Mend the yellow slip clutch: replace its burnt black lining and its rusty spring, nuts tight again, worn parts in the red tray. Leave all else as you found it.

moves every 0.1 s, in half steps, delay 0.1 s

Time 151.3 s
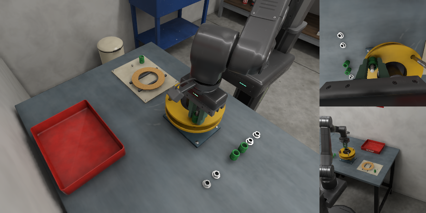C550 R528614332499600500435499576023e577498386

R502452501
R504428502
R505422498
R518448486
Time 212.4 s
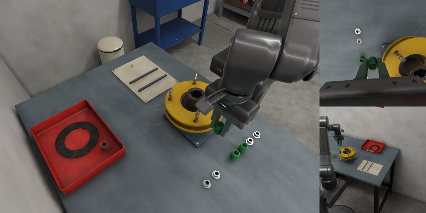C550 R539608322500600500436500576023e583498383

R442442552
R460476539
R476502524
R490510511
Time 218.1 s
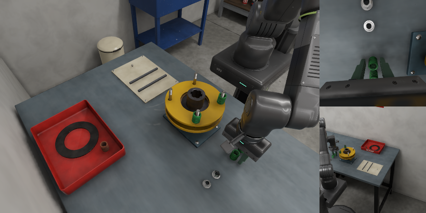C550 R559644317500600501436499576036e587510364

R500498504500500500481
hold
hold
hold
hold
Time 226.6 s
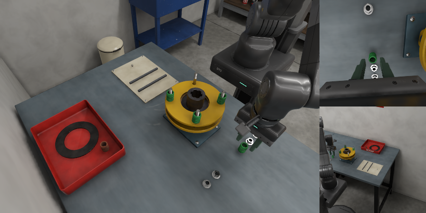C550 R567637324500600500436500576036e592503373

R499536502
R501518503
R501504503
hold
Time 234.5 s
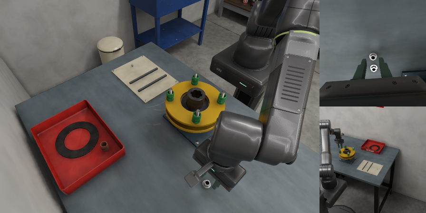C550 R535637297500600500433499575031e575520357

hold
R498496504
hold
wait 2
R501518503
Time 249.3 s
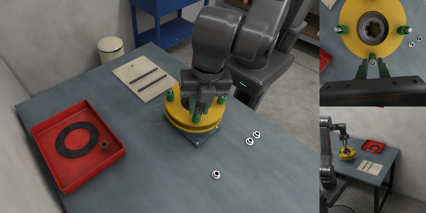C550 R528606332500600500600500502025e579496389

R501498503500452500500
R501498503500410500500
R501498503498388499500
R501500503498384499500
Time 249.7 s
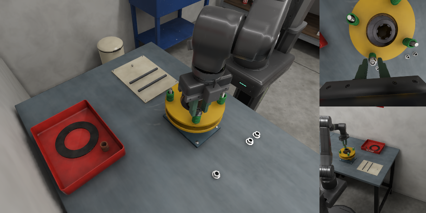C550 R528606332500600500584499555025e579496390

R501500503500384500500
R502498501500382500500
R502498501500382500500
R501498503500384500500
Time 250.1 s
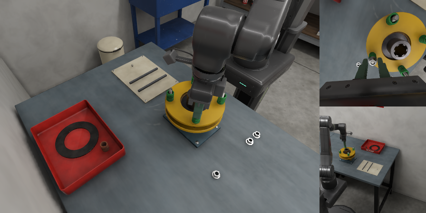C550 R528606332500600500522500597025e579496389

R501498503500384500500
R501498503500382500500
R501500503500382500500
R501500503500384500500
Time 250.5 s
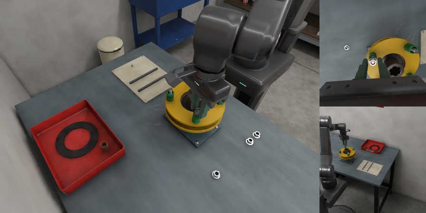C550 R528606332500600500440499580025e579496390

R501498503500384500500
R501498503500384500500
R501498503500384500500
R501498503500382500500
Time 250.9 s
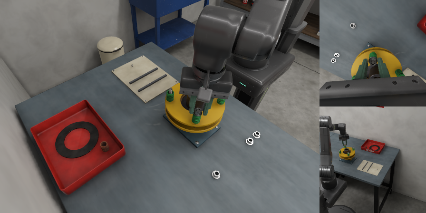C550 R528606332500600500400500505025e579496390

R501498503500382500500
R501500503500384500500
R501500503500384500500
R501498503500384500500
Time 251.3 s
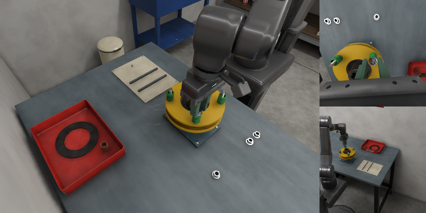C550 R528606332500600500432500427025e579496390

R502498501500384500500
R502498501500382500500
R501498503500382500500
R501498503500392500483
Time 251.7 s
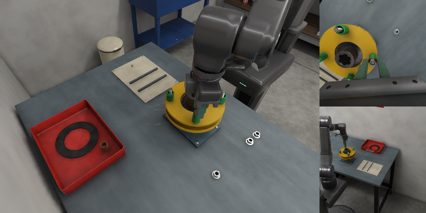C550 R528606332500600500523500403025e579496390

R501498503500432500500
hold
R499500502498496499500
hold
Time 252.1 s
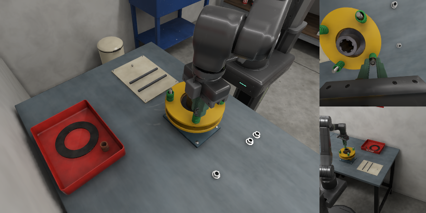C550 R528606332500600500551500414016e579496390

R500500500500500500500
R500500500500508500500
R500500500500550500500
R499500502500592500500
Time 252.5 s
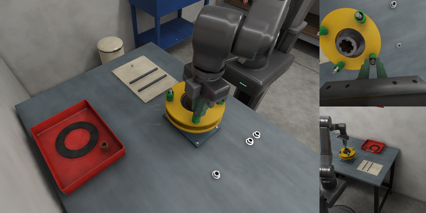C550 R528606332500600500538500408016e579496390

R499500502500612500500
R499500502500618500500
R501500503500618500500
R501500503500618500500
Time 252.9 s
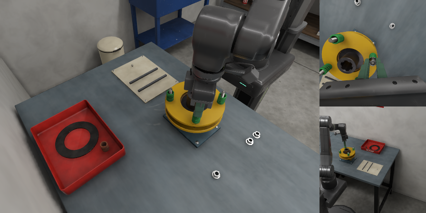C550 R528606332500600500465500406016e579496390

R501500503500618500500
R501500503500616500500
R500500504500616500500
R500500504500618500500
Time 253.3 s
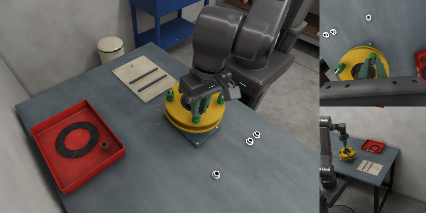C550 R528606331500600500406500466016e579496390

R500500504500618500500
R502500505500616500500
R503500504500616500500
R503500504500618500500
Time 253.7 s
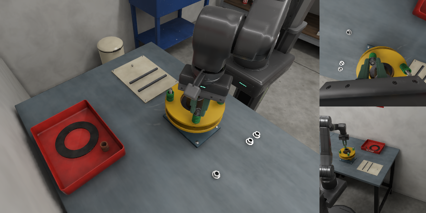C550 R528606332500600500414500550016e579496390

R503500504501618498500
R503500504501616498500
R503500504500616500500
R503500504500616500500
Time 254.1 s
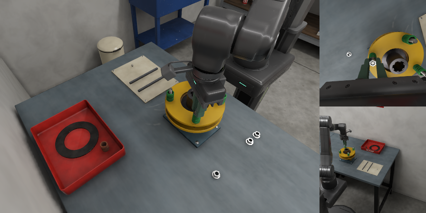C550 R528606332500600500494500600016e579496390

R504500502500618500500
R504500502500618500500
R504500502500616500500
R504500502500616500500
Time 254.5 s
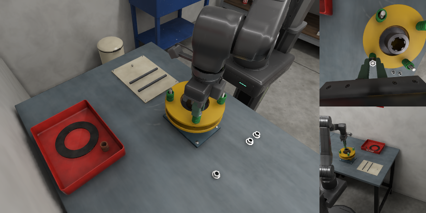C550 R528606332500600500565500576016e579496390

R504500502500618500500
R504500502500610500510
R502500501500568500509
R502498501500524500500
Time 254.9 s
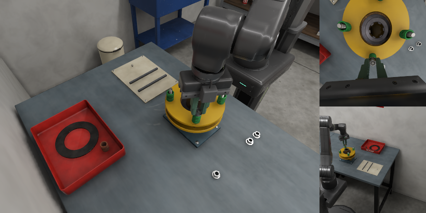C550 R528607332500600500600500506016e579496390

R502498501
R502498501500492500500
R501498503500452500500
R501498503498408499500
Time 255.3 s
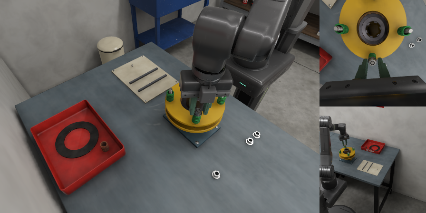C550 R528607332500600501600500508025e579496389

R501498503498386499500
R501498503500384500500
R501500503500384500500
R502500501500382500500
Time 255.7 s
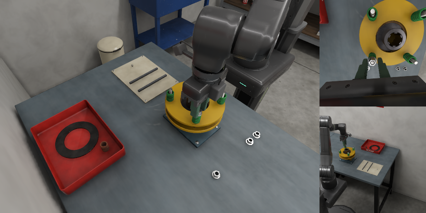C550 R528606332500600500562500579025e579496390

R501498503500382500500
R501498503500384500500
R501498503500384500500
R499498502500384500500
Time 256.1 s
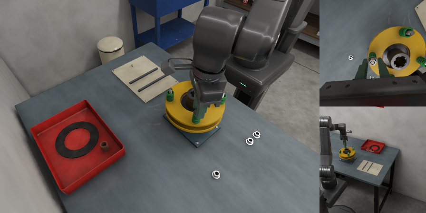C550 R528607332500600500479500598025e579496390

R501498503500384500500
R501500503500382500500
R502500501500382500500
R501498503500384500500
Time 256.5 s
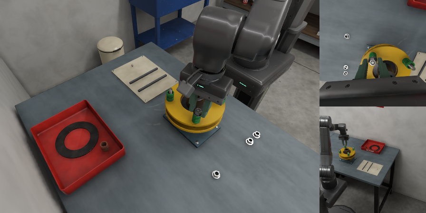C550 R528607332500600500412500547025e579496390

R501498503500384500500
R501498503500384500500
R502498501500382500500
R501498503500382500500
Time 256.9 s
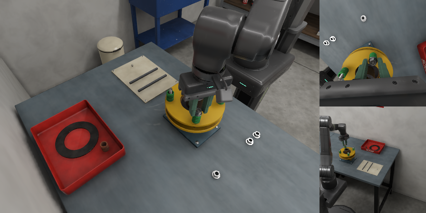C550 R528607332500600500407500463025e579496390

R501498503500384500500
R501500503500384500500
R501500503500384500500
R501498503500384500500
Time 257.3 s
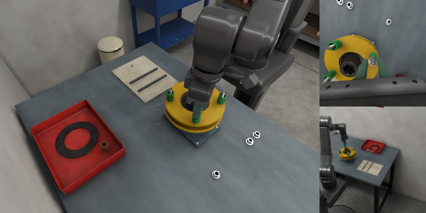C550 R528607332500600500469500405025e579496390

R501498503500382500500
R502498501498390499483
R502498501498432499500
R499498502500476500500
